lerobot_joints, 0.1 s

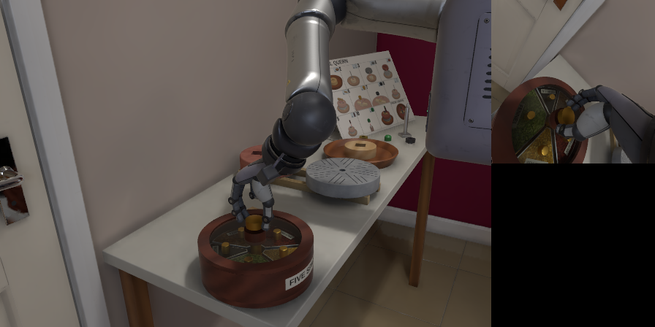R joints 102 2 63 121 -123 -86 135, 355 94 101, 0 1 -100, 99 -17 0, 36, tips 12 15 105, 20 63 106, 5 63 106, -8 34 55. Torso joints 731. Base. Camera 30 567 418, 54 -76 -36, -83 -56 -5
{"j1.pos": 101.7, "j2.pos": 2.3, "j3.pos": 62.9, "j4.pos": 121.1, "j5.pos": -122.6, "j6.pos": -85.6, "j7.pos": 135.3, "grip.pos": 44, "thumb_x.pos": 12.4, "thumb_y.pos": 15.0, "thumb_z.pos": 104.9, "index_x.pos": 20.3, "index_y.pos": 62.9, "index_z.pos": 105.5, "middle_x.pos": 5.0, "middle_y.pos": 63.4, "middle_z.pos": 105.5, "ring_x.pos": -8.2, "ring_y.pos": 34.2, "ring_z.pos": 55.1, "t1.pos": 730.5, "forward.pos": 0.0, "left.pos": 0.0, "turn_left.pos": 0.0}

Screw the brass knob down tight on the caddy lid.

{"j1.pos": 107.6, "j2.pos": 11.7, "j3.pos": 56.3, "j4.pos": 128.6, "j5.pos": -137.3, "j6.pos": -62.2, "j7.pos": 111.0, "grip.pos": 44, "thumb_x.pos": 12.5, "thumb_y.pos": 15.1, "thumb_z.pos": 105.0, "index_x.pos": 20.2, "index_y.pos": 62.9, "index_z.pos": 105.5, "middle_x.pos": 5.0, "middle_y.pos": 63.5, "middle_z.pos": 105.5, "ring_x.pos": -8.2, "ring_y.pos": 34.2, "ring_z.pos": 55.2, "t1.pos": 729.1, "forward.pos": 0.1, "left.pos": 0.1, "turn_left.pos": 0.0}
